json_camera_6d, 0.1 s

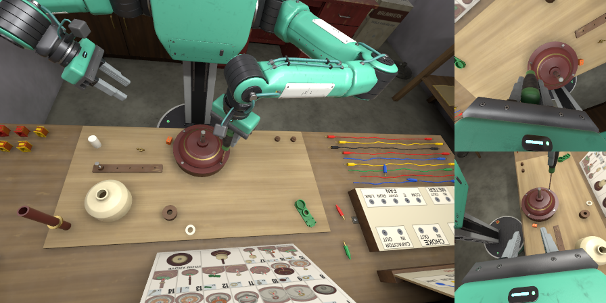R -280 -168 555, 56 38 74, 7 87 -49, 44. L 4 -37 585, -15 50 85, -80 -57 19, 29. Base. Camera 694, 15 -49 -86
{"right": {"position": [-0.280, -0.168, 0.555], "rotation": [0.828, -0.328, -0.455, 0.072, 0.866, -0.494], "gripper": 0.044}, "left": {"position": [0.004, -0.037, 0.585], "rotation": [-0.585, 0.652, -0.483, -0.797, -0.571, 0.194], "gripper": 0.029}, "base": [0.000, 0.000, 0.000]}

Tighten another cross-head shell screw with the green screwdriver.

{"right": {"position": [-0.279, -0.168, 0.554], "rotation": [0.828, -0.328, -0.455, 0.072, 0.866, -0.494], "gripper": 0.044}, "left": {"position": [0.003, -0.039, 0.581], "rotation": [-0.375, 0.772, -0.514, -0.915, -0.396, 0.073], "gripper": 0.000}, "base": [0.000, 0.000, 0.000]}
